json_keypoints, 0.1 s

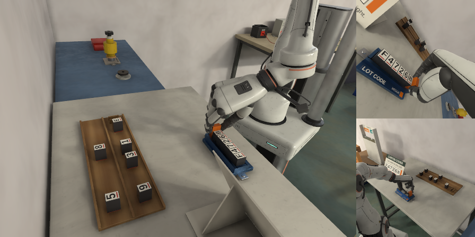R 441 4 900, -7 -37 -93, 92 -38 8, 10, tips 20 45 176, 22 89 177, 9 64 89, -14 60 80, -31 60 72. Base. Camera 966 332 1316, -61 -58 -54, -72 69 7
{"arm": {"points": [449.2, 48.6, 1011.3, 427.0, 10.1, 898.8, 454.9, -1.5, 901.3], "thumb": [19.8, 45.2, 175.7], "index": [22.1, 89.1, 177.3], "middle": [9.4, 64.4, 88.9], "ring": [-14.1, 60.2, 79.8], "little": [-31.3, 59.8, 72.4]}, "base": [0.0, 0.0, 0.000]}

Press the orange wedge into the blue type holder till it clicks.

{"arm": {"points": [446.9, 45.6, 995.5, 429.0, 5.1, 883.5, 447.4, -2.6, 885.1], "thumb": [25.8, 84.2, 159.7], "index": [29.1, 50.1, 160.3], "middle": [9.4, 64.5, 88.8], "ring": [-15.1, 61.2, 78.8], "little": [-30.7, 59.8, 72.2]}, "base": [0.0, -0.1, 0.000]}
